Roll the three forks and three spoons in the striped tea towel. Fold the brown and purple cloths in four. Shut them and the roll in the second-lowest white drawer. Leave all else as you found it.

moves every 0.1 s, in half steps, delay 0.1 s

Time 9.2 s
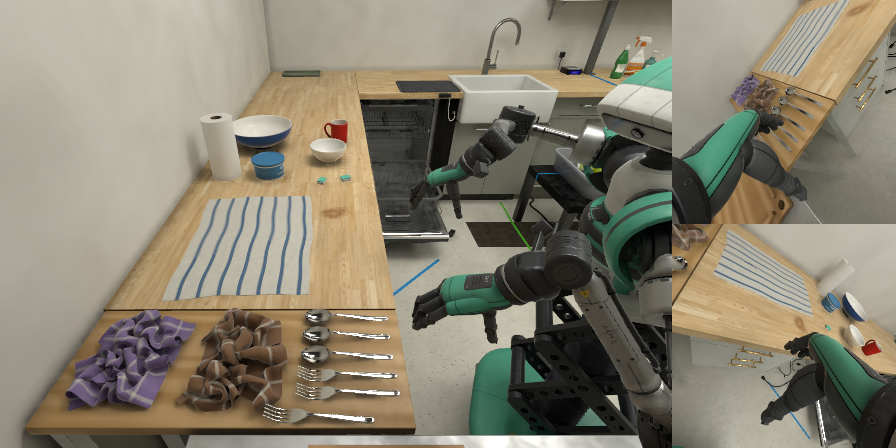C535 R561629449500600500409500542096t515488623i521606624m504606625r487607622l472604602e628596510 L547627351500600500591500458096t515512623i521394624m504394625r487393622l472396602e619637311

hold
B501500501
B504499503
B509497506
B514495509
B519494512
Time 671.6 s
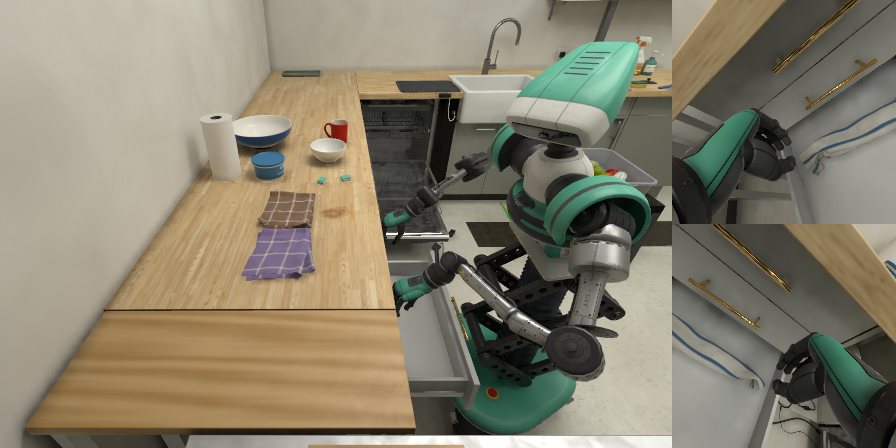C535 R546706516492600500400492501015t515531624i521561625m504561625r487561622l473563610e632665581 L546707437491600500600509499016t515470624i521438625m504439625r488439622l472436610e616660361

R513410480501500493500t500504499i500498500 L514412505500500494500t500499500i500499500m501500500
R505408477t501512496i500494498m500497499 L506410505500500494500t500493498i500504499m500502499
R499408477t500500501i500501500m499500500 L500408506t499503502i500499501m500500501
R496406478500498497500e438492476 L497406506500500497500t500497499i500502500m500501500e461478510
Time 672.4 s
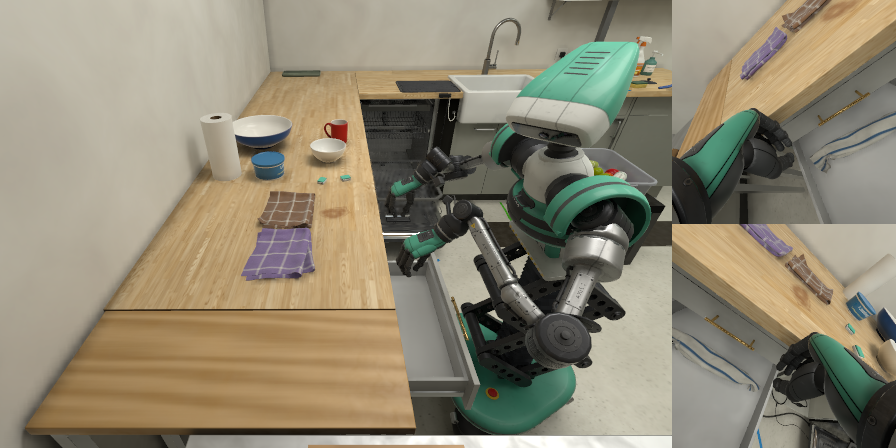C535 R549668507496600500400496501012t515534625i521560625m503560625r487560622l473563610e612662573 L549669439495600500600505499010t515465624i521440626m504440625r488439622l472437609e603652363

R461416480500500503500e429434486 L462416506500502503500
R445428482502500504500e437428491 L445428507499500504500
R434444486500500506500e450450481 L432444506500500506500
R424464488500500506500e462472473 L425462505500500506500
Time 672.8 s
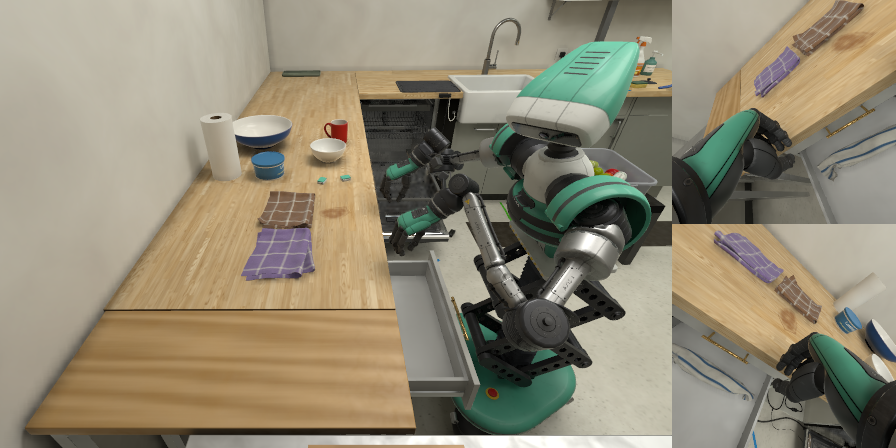C535 R542651503495600500400495501012t515533625i521560625m503560625r487560622l473563610e597651568 L541653441494600500600506499011t515466624i521440626m504439626r488439622l472437609e594647370

R420478489499500507500 L421476503502500507500
R415484489499500507500 L415484504500500508500
R410488491500500508500 L410490504500500508500
R405492491499500510500 L405492503500500508500
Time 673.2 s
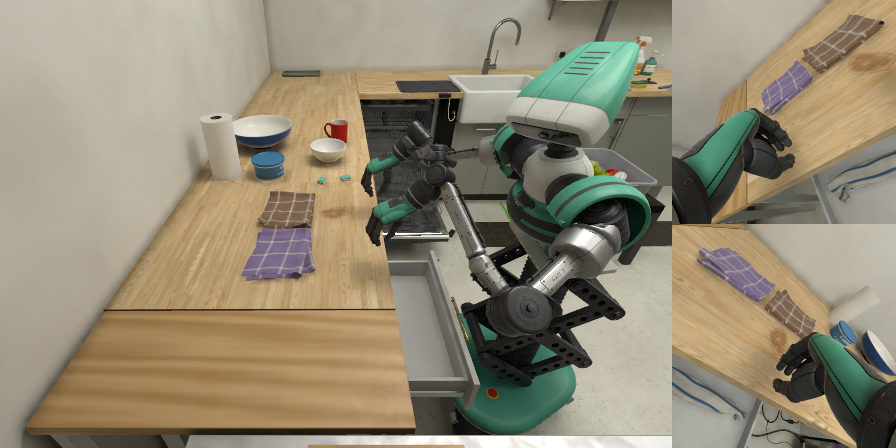C535 R525645501492600500400492501012t515533625i521560625m503560625r487560622l473563610e590646562 L525646442490600500600510499011t515466624i521440626m504439626r488439622l472437609e587644375

R402496491499500510500 L404494501500500508500
R403498493500500508500 L405498503500500508500
R405500494500500508500 L404500504500500508500e476482532
R405504494499500510500 L402502503500500508500
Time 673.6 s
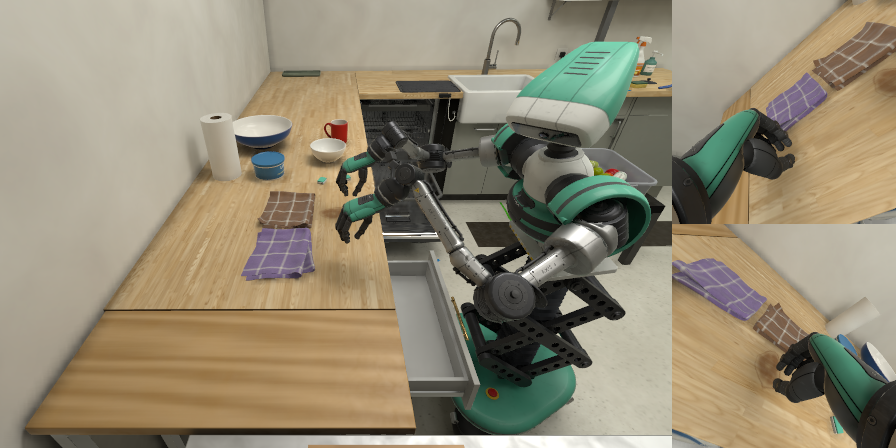C535 R505644499487599501401487501012t515533625i521560625m503560625r487560622l473563610e584642554 L505645442486599500599514499011t515466624i521440626m504439626r488439622l472437609e582641382

R402506494 L402504503500500508500
R405510494499500507500e478472456 L405510503500498508500
R411514497500500508500 L411516502500498508500
R422528499 L424528500502500507500
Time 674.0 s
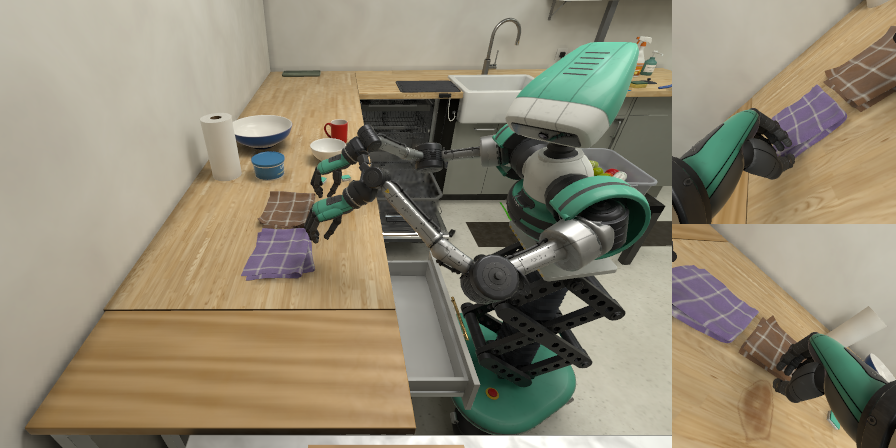C535 R485645498483599500401483501012t515533625i521560625m503560625r487560622l473563610e579637545 L484646443482598500598518499011t515466624i521440626m504439626r488439622l472437609e577637391

R436542498500500506500 L435540500
R453550498 L452548499
R472546498 L470548500
R486532501 L487532499
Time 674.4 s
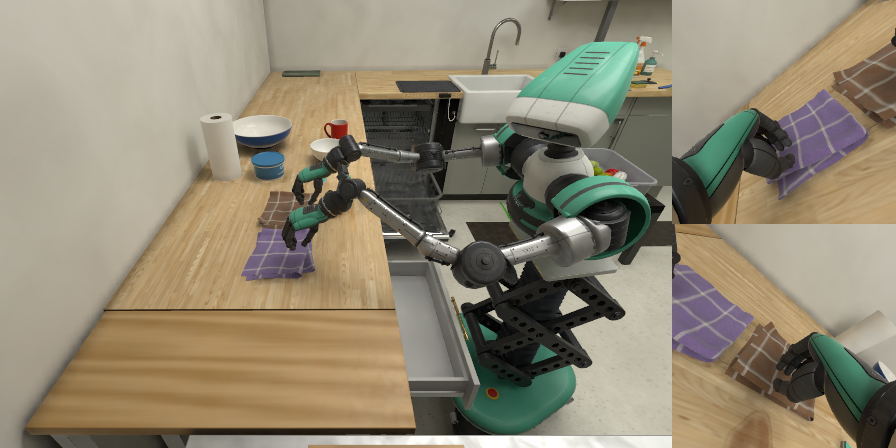C535 R471652497481598500402481500012t515533625i521560625m503560625r487560622l473563610e576634536 L471653443480598501598520499011t515466624i521440626m504439626r488439622l472437609e574635400

hold
hold
hold
hold
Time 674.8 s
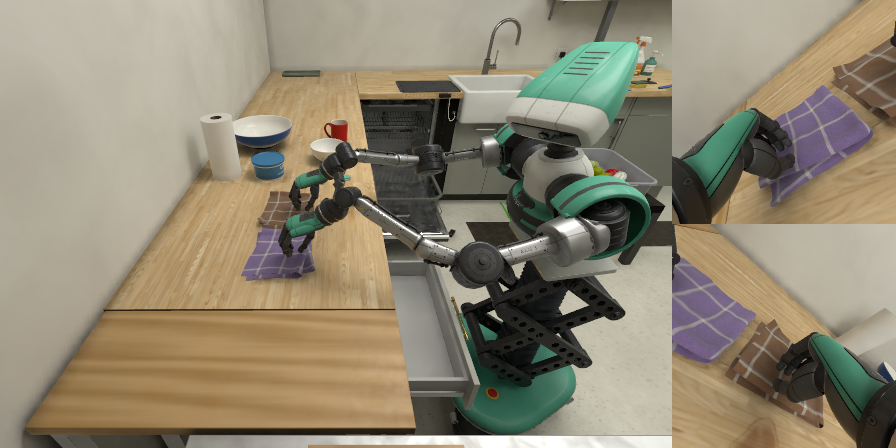C535 R469656497480598500402480500012t515533625i521560625m503560625r487560622l473563610e576635535 L469657443479598501598521499011t515466624i521440626m504439626r488439622l472437609e574637401

hold
L500500500
L500500500
R500502500 L499502501499500501500
R499506501 L497506500
R496510502499502501500 L496510502
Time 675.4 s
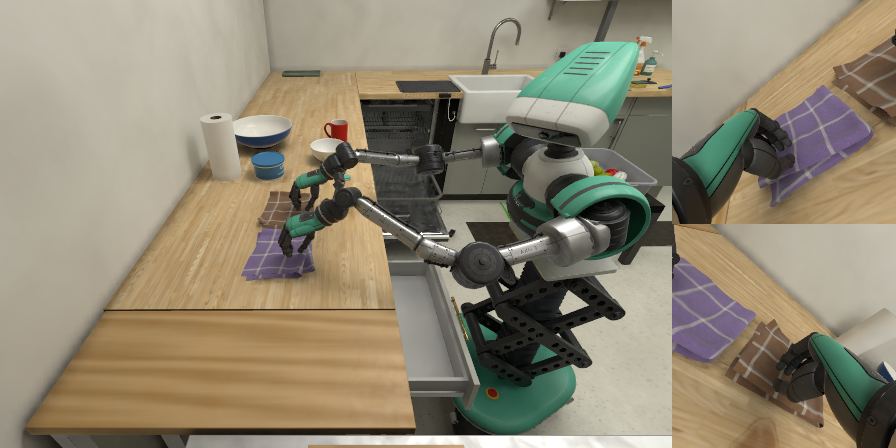C535 R469656497480598500402480501012t515533625i521560625m503560625r487560622l473563610e576635535 L469657443479598500598521499011t515466624i521440626m504439626r488439622l472437609e574637401

R496512502 L494512500
R496512502 L494512500
R497508503 L496508502
L499504501
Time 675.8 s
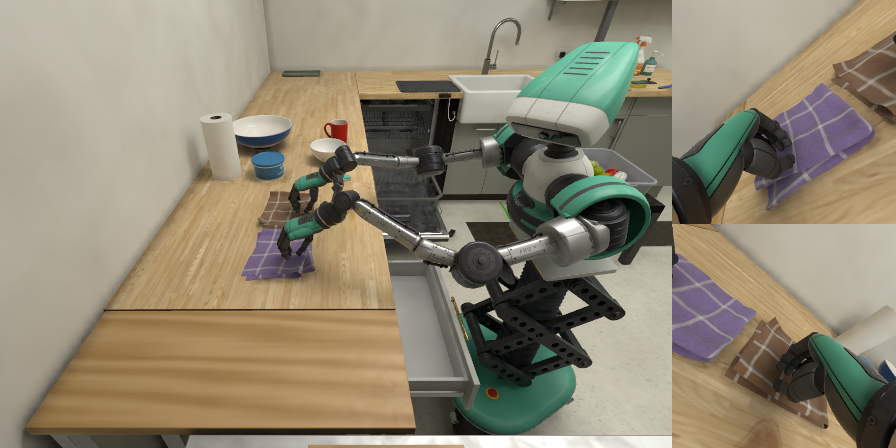C535 R468659498479598500402479501012t515533625i521560625m503560625r487560622l473563610e576636535 L467660443479598500598521499011t515466624i521440626m504439626r488439622l472437609e574637402

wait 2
L500498500
R500500500
R500502500 L501500501
R500502500 L501502501
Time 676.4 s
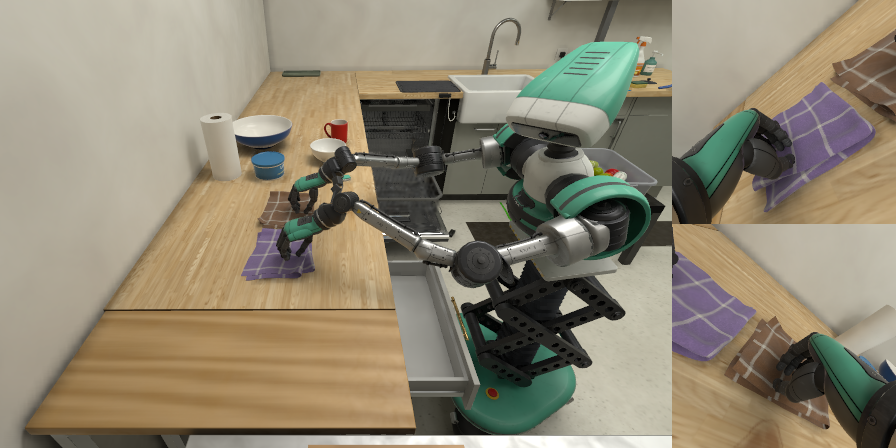C535 R468659498479598500402479502012t515533625i521560625m503560625r487560622l473563610e576636534 L467660443479598500598521499011t515466624i521440626m504439626r488439622l472437609e574637402

R500504500 L500504500
R500504500 L500504500
R500506500 L500504500
R500506500 L500504500
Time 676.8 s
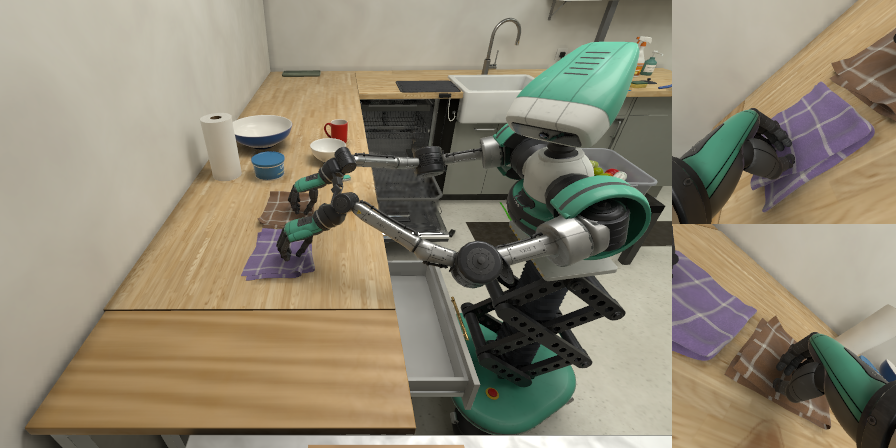C535 R468660498479598500402479501012t515533625i521560625m503560625r487560622l473563610e577637534 L467661444479598500598521499011t515466624i521440626m504439626r488439622l472437609e574638402

L500504500
R500506500 L500504500
R503506500 L503506497
R507504498 L506506497t500502501
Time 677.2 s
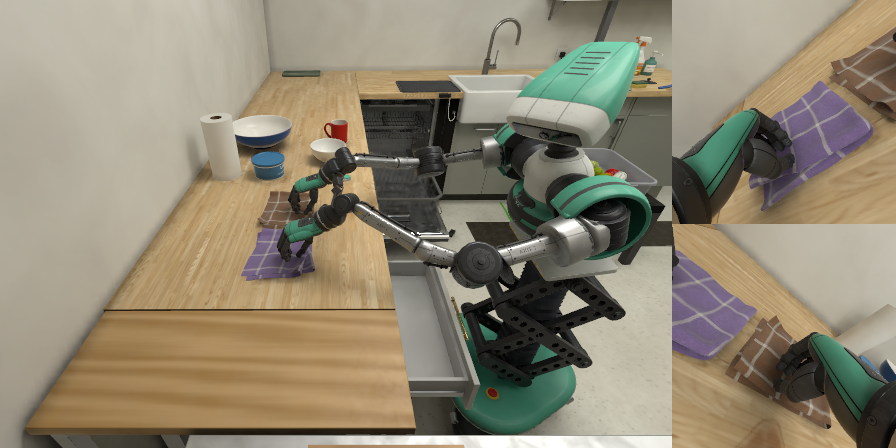C535 R468660498479598500402479501011t515534624i521560625m503560625r487560622l473563610e577637534 L467662444479598500598521499011t515466624i521440626m504439626r488439622l472437609e574638402

R510504495t501498500 L510504495
R514506494 L514504494t499504501
R520504494 L519504491t499506502
R524504492t501495501 L522504491
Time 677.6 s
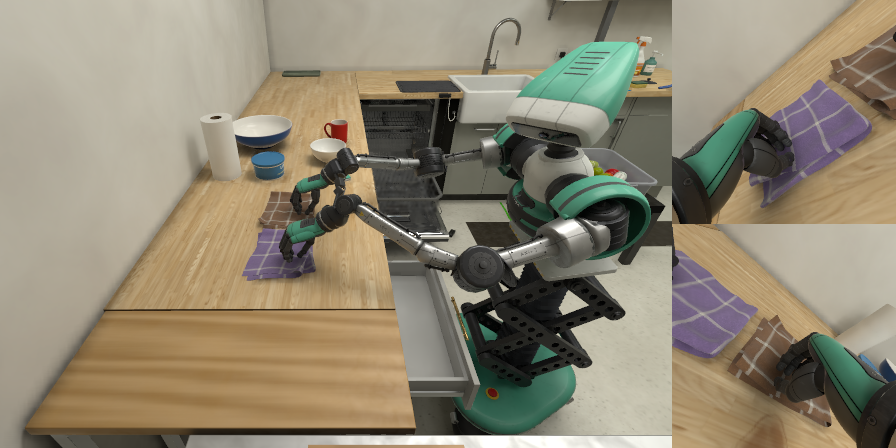C535 R470660497479598500402479502009t515536623i521560625m503560625r487560622l473563610e577638536 L469662443478598500598522499008t516463624i521440626m504439626r488439622l472437609e575640400

R525504490 L525504490t499507502
R525504490t500494501 L526506489t499508501
R526506489 L526506489t499508501
R528506490 L526506489
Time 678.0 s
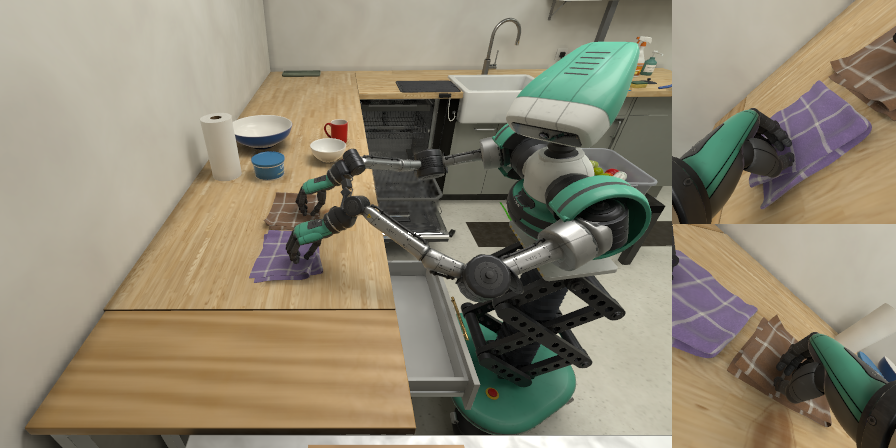C535 R475660496479598500402479502010t515536623i521560625m503560625r487560622l473563610e579641539 L474662441478598500598522499009t515464624i521440626m504439626r488439622l472437609e577642395

R525506490t500494502 L525506490t499508502
R521506492 L521506492
R513506495t500500501i500498500m501499500r500496500l500496500 L511506494t499508502
Rt501507498i500495499m501497500r500495500l500494500 L506506497
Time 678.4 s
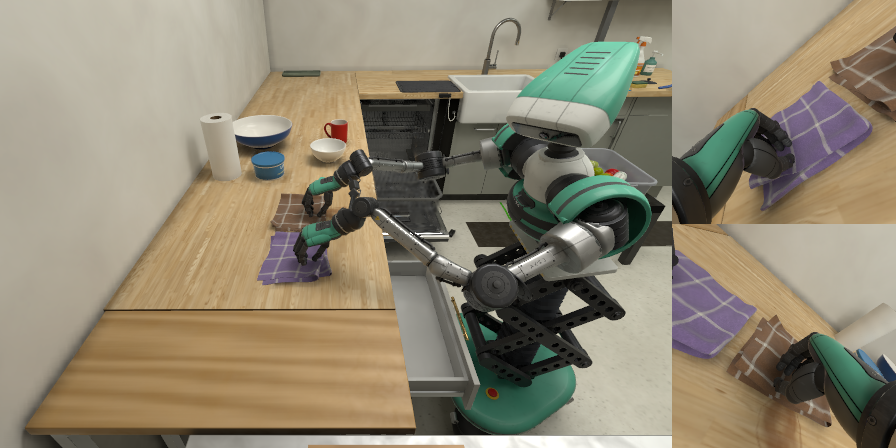C535 R480660494478598500402478501011t515535624i521560625m503560625r487560622l473563610e580644541 L479662440478598500598522499011t515466624i521440626m504439626r488439622l472437609e580645390

Rt500497501i500501500m500500501r500501500l500501500
R500506500i500502500m500501500 Lt499507501
Rt499493502i500503501
Rt500492502m500501500 Lt499507501
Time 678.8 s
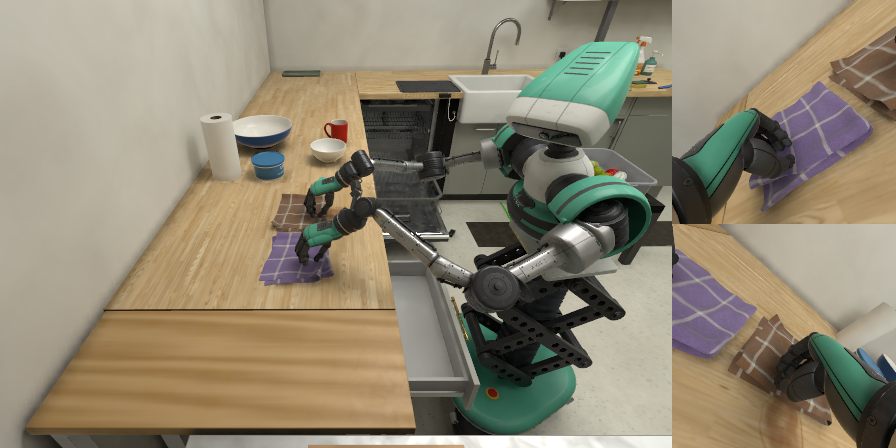C535 R480660494479598500402479502007t515538623i521559625m504559625r487559622l473561610e580644541 L480661439478598500598522499012t515467625i521440626m504439626r488439622l472437609e580645390

Lt499507501
R504506498t499491502 L503506497
R508506497t499491502 L507506495
R513506495t499491502 L514506494
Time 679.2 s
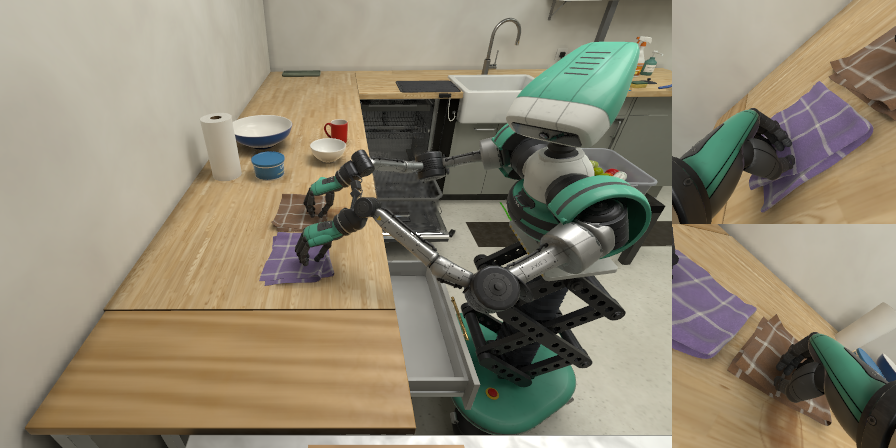C535 R481660493479598500402479502009t515536624i521560626m504560625r487561622l473563610e580644542 L480661439478598500598522499013t515467624i521440626m504439626r488439622l472437609e580645390

R518506492t500491502 L518506492
R525508490t500491502 L525506490
R532508489t500491502 L531506487
R536508487 L535506486
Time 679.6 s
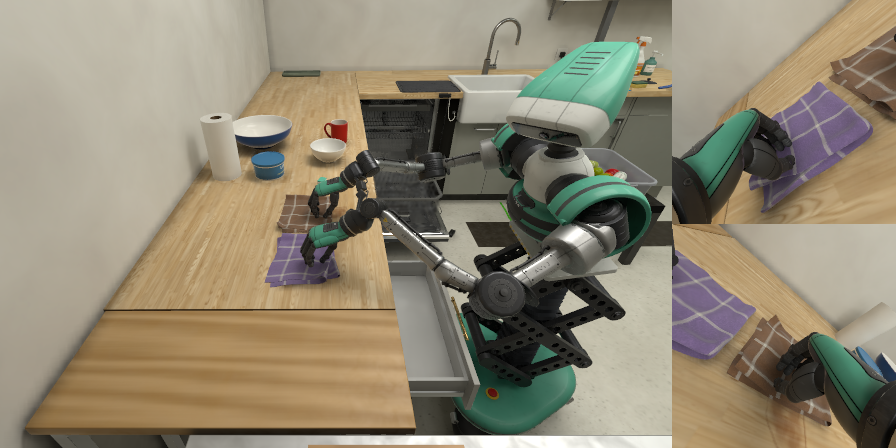C535 R485660492478598500402478502011t514534624i521560626m504560625r487561622l473563610e581646543 L484661438478598500598522499013t515468624i521440626m504439626r488439622l472437609e582646387

R536508487t501491502 L536506487t500505501
R536508487 L536506487
R536508487 L535506486
R536508487 L535506486
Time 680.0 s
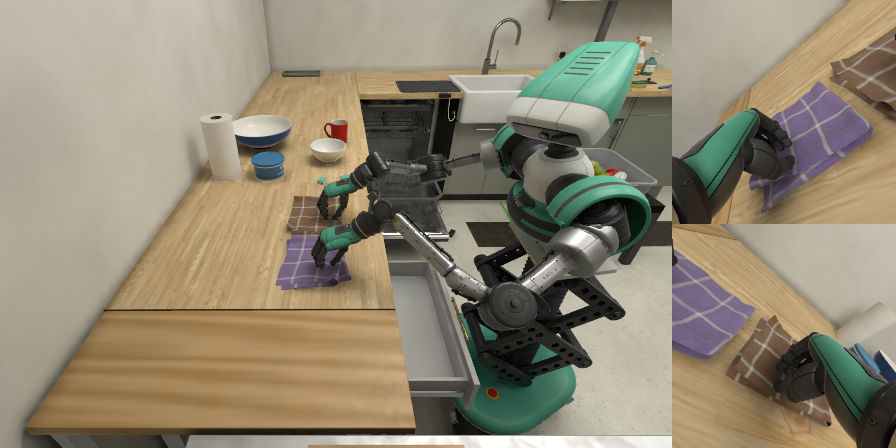C535 R492660489478598500402478502012t514533625i521560626m504560625r487561622l473563610e583649545 L492661435478598500598522499013t515467624i521440626m504439626r488439622l472437609e586648381

R536508487t501492501 L535504486
R538506486 L535506486
R538506486 L536506487
R536506484 L536504487499500499500
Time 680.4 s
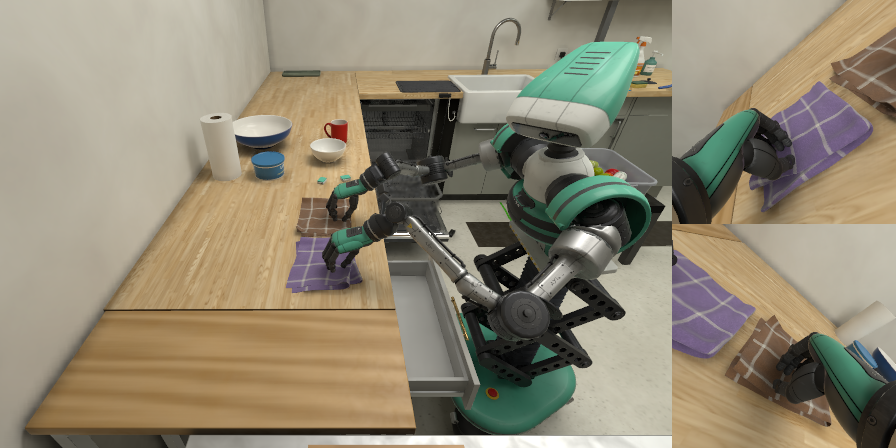C535 R500660487478598500402478502014t515531625i521560626m504560625r487561622l473563610e585651547 L499662432478598500598522499013t515467624i521440626m504439626r488439622l472437609e590650376

R535506486t501495501 L536504487t500505502
R536506487 L536506487
R536506487t501496501 L535506486
R538506486 L536506487
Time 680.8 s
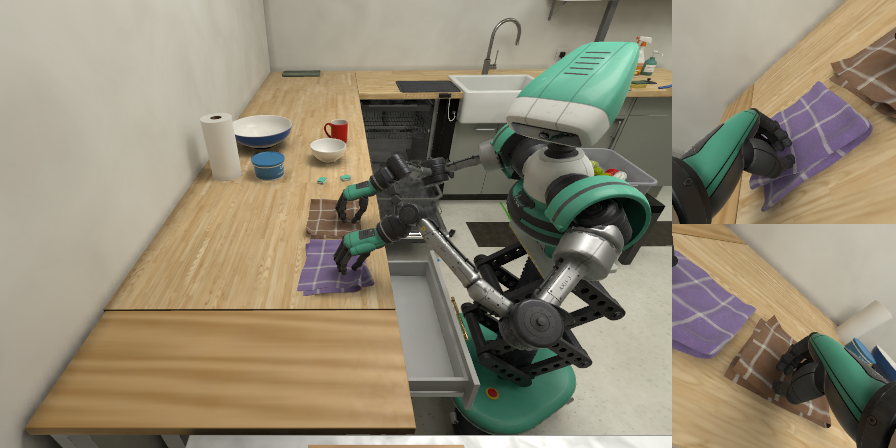C535 R507660484479598500402479502015t515531625i521560626m504560625r487561622l473563610e586653547 L506661430478598500598522499011t515466625i521440626m504439626r488439622l472437609e594650371

R538506486t501497501 L536506487t499506501
R536506487 L536504484
R536506487 L536504484t499507501
R533506487t500496501 L533506487
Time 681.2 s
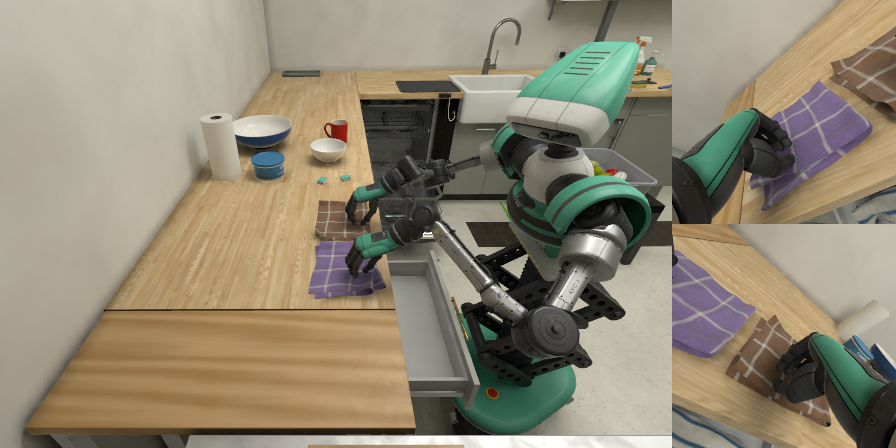C535 R514660481479598500402479502013t515533624i521560626m504560625r487561622l473563610e587655548 L513661427478598500598522499012t515466625i521440626m504439626r488439622l472437609e599650366

R529504489 L528504490
R524504492 L524504492t499506501
R518506492 L520506494
R514506494 L514504494
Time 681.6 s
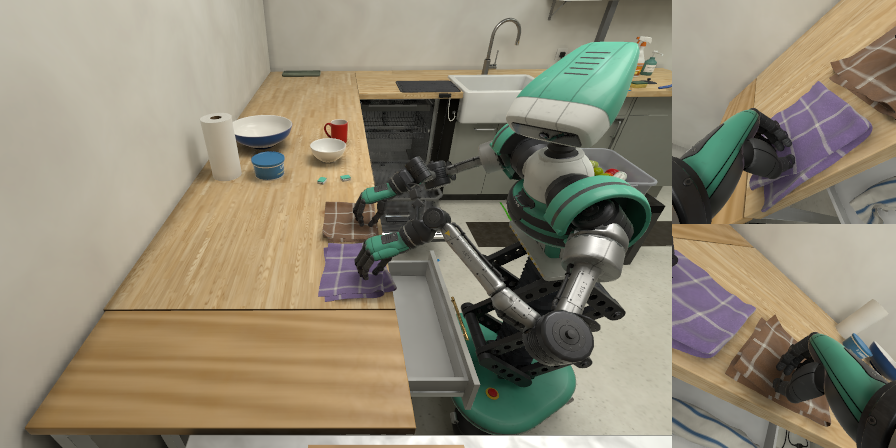C535 R519660480479598500402479502012t515533624i521560626m504560625r487561622l473563610e588656548 L519661425478598500598522499012t515467625i521440626m504439626r488439622l472437609e603650362

R510504495 L510504495
R507504498
Rt500495501
hold
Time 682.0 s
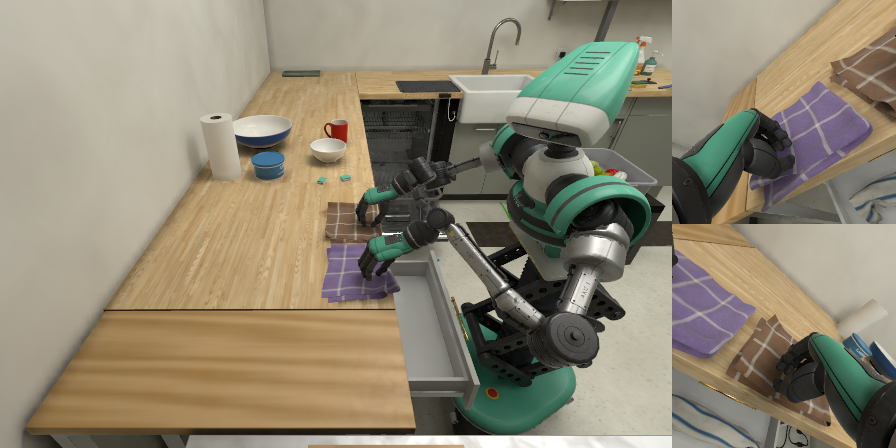C535 R521660479479598500402479501012t515534624i521560626m504560625r487561622l473563610e588657548 L520661424479598500598521499012t515467625i521440626m504439626r488439622l472437609e605649361

hold
R500486500500494497500t500491501i500504500m500504500r500504500l500504500 L501484501500506497500t499509501i500496500m500497500r500496500l501497500
R497468503500488494500t500484501i500509500m500509500r500509500l500508500 L500464503500514494500t499516500i500490500m500491500r500491500l501491500
R493458507501478493500t500482500i500514500m500514500r500513500l500513500 L499456507500522494500t500519499i500485500m500486500r500491500l500489500
R492462512501472493500t500488499i500514500m500514500l500514499 L499462513498528493500t501512499i500485500m500485500r500487500l500487500
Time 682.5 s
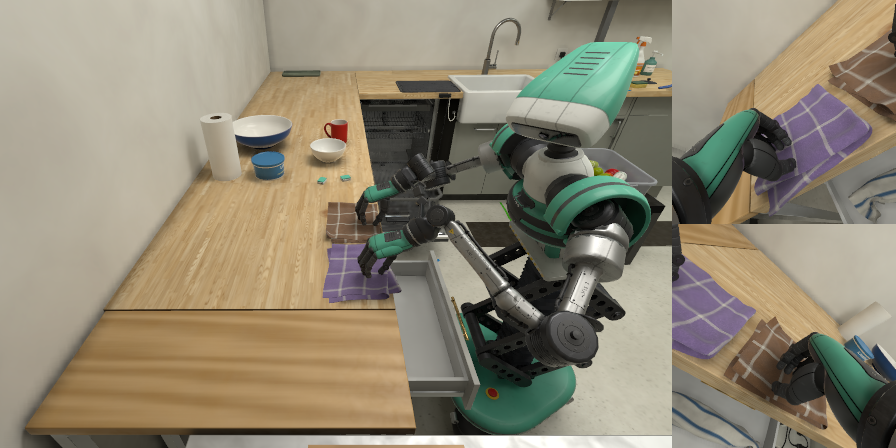C535 R521657479481598499402481497024t515526625i521564626m504564625r487564622l473567610e587656548 L521658425481598501598519495024t514475625i521436626m504436625r488436622l473434610e604648361

R487470518503468494500t500495499i500510500r500510500 L499470518498532493500t501504500r500489500l500490500
R484478520501468496500 L500476524498534493500
R478484526501468496500t500501500l500502500 L498482528498534496500m500499500
R477486528501466496500 L500484533498534496500t500499500
